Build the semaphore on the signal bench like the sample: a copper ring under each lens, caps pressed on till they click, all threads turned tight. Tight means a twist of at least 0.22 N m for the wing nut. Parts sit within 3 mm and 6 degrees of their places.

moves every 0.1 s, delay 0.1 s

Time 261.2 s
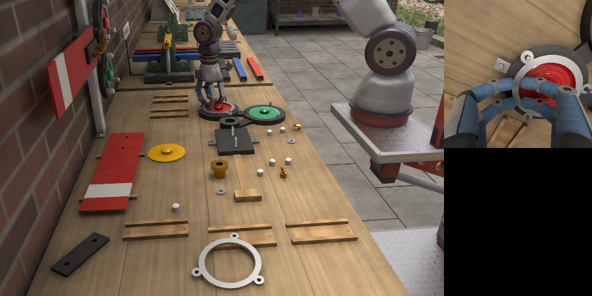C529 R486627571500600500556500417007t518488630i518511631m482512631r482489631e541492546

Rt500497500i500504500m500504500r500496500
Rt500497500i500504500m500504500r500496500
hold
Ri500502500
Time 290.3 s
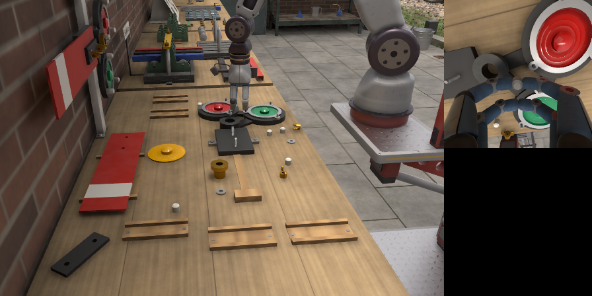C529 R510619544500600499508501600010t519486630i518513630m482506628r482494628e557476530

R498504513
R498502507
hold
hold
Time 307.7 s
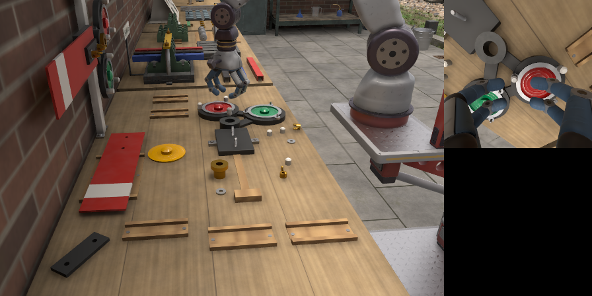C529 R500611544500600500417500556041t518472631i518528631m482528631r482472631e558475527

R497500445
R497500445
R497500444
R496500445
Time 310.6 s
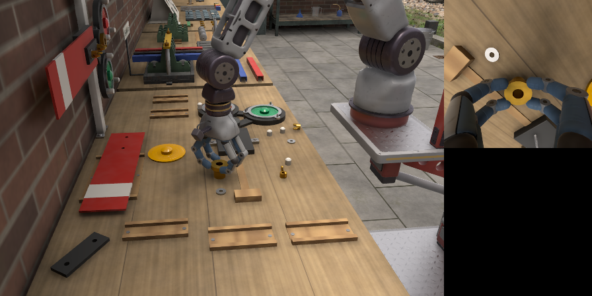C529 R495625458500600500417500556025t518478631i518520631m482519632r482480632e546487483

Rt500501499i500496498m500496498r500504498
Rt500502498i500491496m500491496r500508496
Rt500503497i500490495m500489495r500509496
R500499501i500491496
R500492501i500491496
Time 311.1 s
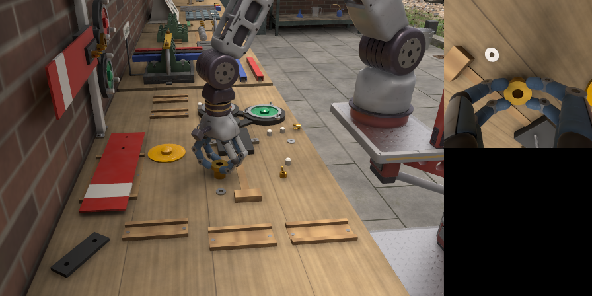C529 R495625458500600500417500556025t518479631i518520631m482519631r482480631e546487483

R500483503
R501474511t500505497i500490496r500511495
R502470521m500490495
R504473533t500506497i500489495m500489494r500512494
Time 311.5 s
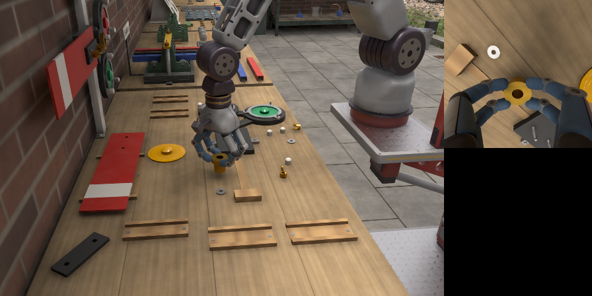C529 R495618461500600500417500556025t518479631i518520631m482519631r482480631e551482488

R505481542i500488495m500488494r500513494
R506489548
R506494551
R506497552
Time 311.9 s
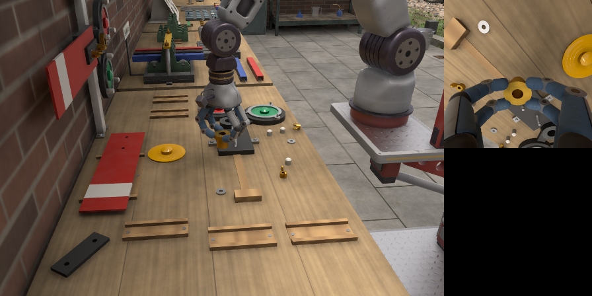C529 R497611481500600500417500556025t518479631i518519631m482519631r482480631e556476498

R506499552
R506499552
R506500553
R506500552
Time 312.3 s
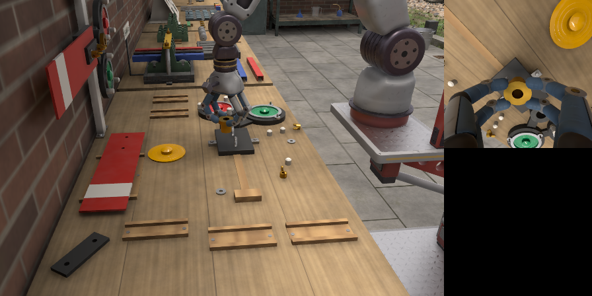C529 R500610500500600500417500556025t518479631i518519631m482519631r482480631e558474509

R507502551
R506504548500501500500
R506506545
R504507533
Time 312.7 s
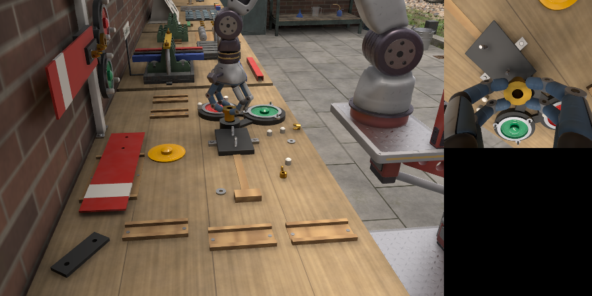C529 R502612521500600499418500557025t518479631i518519631m482519631r482480631e558474518

R502507521
R501505510
R500503505
R500501502
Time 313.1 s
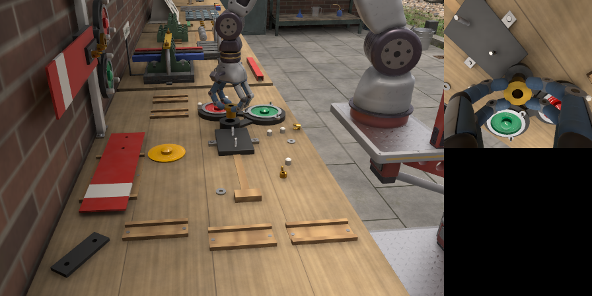C529 R503614529500600499418500557025t518479631i518519631m482519631r482480631e557475521

hold
hold
hold
R500499499500500501500
R500500499499500501500
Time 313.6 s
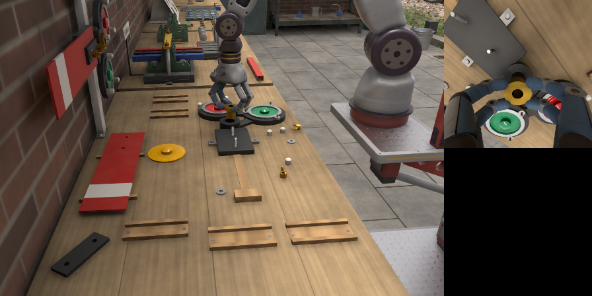C529 R503615529499600500418500557025t518479631i518519631m482519631r482480631e557475522

R500501499497500502500
R499503499495500503500
R499504499495500503500
R499505499496500503500
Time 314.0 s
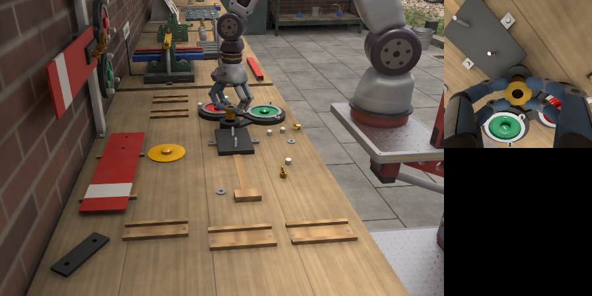C529 R503616528496600494418500557025t518479631i518519631m482519631r482480631e557475523

R500504499497500502500
R500502500498500502500
R500501501
R501500502
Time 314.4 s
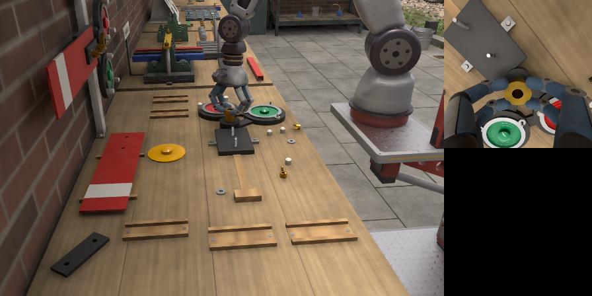C529 R502617528494599491418500557025t518479631i518519631m482519631r482480631e556476524

R501501501501500498500
R499501499505500496500
R498503497507500495500
R498503497507500495500
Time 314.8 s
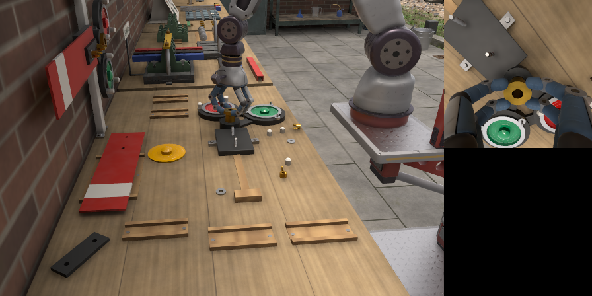C529 R502618528499600498418500557025t518479631i518519631m482519631r482480631e555476523

R499504498505500497500
R500506499
R500507500
R500499500
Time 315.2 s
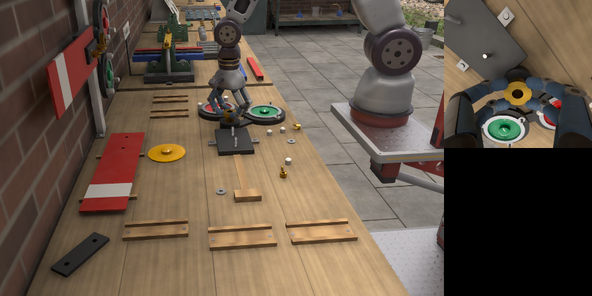C529 R502619528500600501418500557025t518479630i518520631m482519631r482480631e553478521

hold
R500497500
hold
hold
hold
R500499500
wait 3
R500500500t500504498i500493496m500493496r500508496
Rt500501500i500499500m500499500r500502500
Rt500499500i500501500m500501500r500499500
hold
Rt500498500i500501500m500501500r500499500
Rt500498500i500502500m500502500r500498500
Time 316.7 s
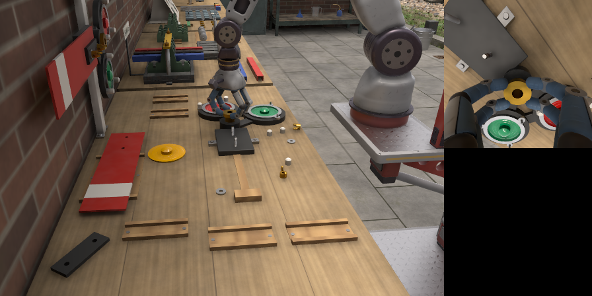C529 R502619528500600501418500557028t518477631i518521632m482520632r482478632e553477521

Rt500496500i500505500m500505500r500495500
Rt500493499i500508499m500509499r500491499
Rt500493500i500508499m500509499
Rt500497500m500506499
hold
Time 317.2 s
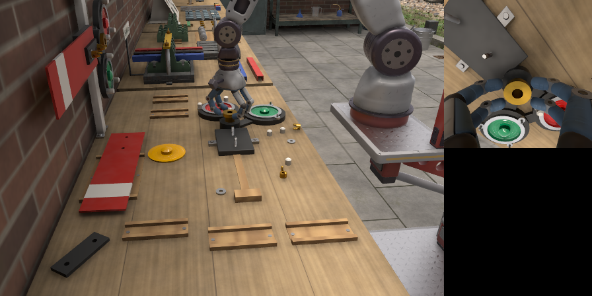C529 R502619528500600501418500557043t518469631i518529631m482529631r482470631e553477521

hold
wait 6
R500498500
R500494500499500500500
R500492500t500504500i500497500m500497500r500503500
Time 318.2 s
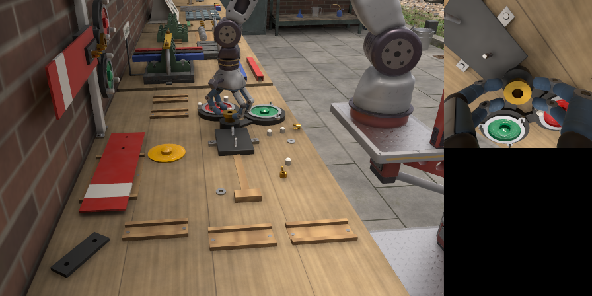C529 R502618528500600501418500557044t518470631i518530631m482530630r482470631e554477521

R500492501t500506500i500495500m500495500r500505500
R500494501i500495500m500495500r500505500
R500495501i500495500m500495500r500505500
Rt500502500i500495500m500495500r500505500
